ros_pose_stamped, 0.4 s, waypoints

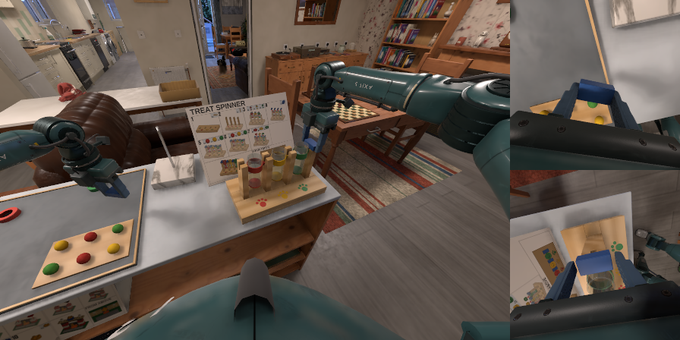R 605 -195 1027, 0 0 -100, -92 -40 0, 63. L 450 424 951, 2 -2 -100, -14 -99 1, 50. Base. Camera 112 0 1350, 74 0 -67, 0 -100 0
right_pose: {position: {x: 0.6048, y: -0.1947, z: 1.0267}, orientation: {x: 0.837, y: -0.548, z: -0.001, w: 0.001}}
right_gripper: {position: 0.0634}
left_pose: {position: {x: 0.4501, y: 0.4240, z: 0.9513}, orientation: {x: 0.998, y: -0.068, z: 0.013, w: 0.007}}
left_gripper: {position: 0.0504}
base: {forward: 0.0000, left: 0.0000, turn_left: 0.000}

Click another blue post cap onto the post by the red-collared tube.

right_pose: {position: {x: 0.6048, y: -0.1947, z: 1.0407}, orientation: {x: 0.837, y: -0.548, z: -0.003, w: 0.000}}
left_pose: {position: {x: 0.4599, y: 0.3040, z: 0.9913}, orientation: {x: 0.973, y: -0.230, z: 0.011, w: 0.008}}
left_gripper: {position: 0.0405}
base: {forward: -0.0001, left: 0.0002, turn_left: 0.000}
